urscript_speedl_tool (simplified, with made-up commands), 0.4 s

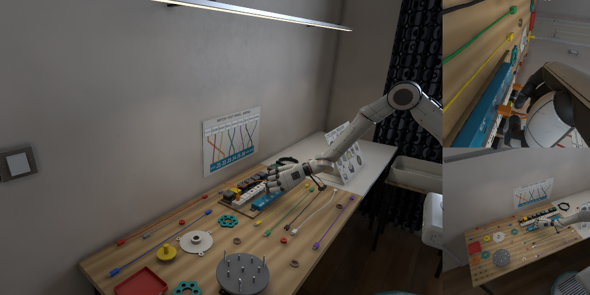R 231 639 1168, -66 51 55, -66 -3 -75, 4, tips 24 48 155, 26 85 157, 9 61 99, -14 59 86, -31 57 77. Base. Camera 717, 0 35 94, 100 -1 0

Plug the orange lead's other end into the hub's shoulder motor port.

speedl(in_tool([0.000, 0.000, 0.000, 0.00, 0.00, 0.00]), a=5)
rq_move(253)
set_thumb([0.000, 0.007, 0.000])
set_index([0.000, -0.008, 0.000])
set_middle([0.002, 0.002, 0.008])
set_ring([0.000, -0.003, 0.009])
set_little([0.001, -0.002, 0.010])
set_base([0.000, 0.000, 0.000])
